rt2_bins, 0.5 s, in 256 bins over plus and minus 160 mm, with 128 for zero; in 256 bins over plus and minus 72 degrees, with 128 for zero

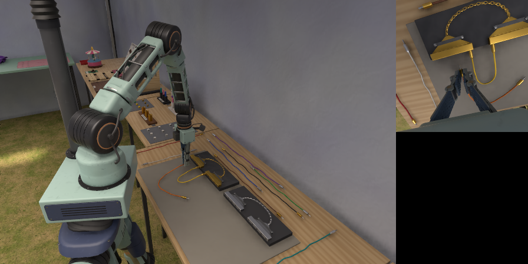R 278 402 53, 0 -1 -100, 39 -92 1, 8. Base. Camera 254 -689 791, 7 88 -47, 100 -8 -1

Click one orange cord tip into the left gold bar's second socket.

0 150 127 120 128 128 128 254 128 128 128
